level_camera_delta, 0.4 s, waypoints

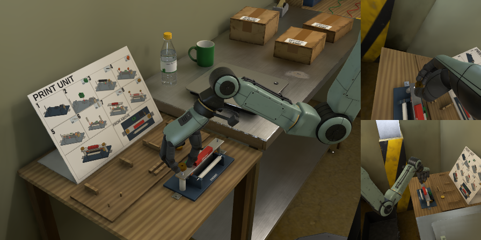R -7 752 896, 0 100 0, -96 0 -29, 19, tips 19 38 149, 30 75 150, 8 75 150, -13 52 67. Base. Camera 813, -1 56 83, 100 2 0

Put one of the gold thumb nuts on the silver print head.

R502504496501499503486t501512497i499494498m500494498r500500500 B501500500
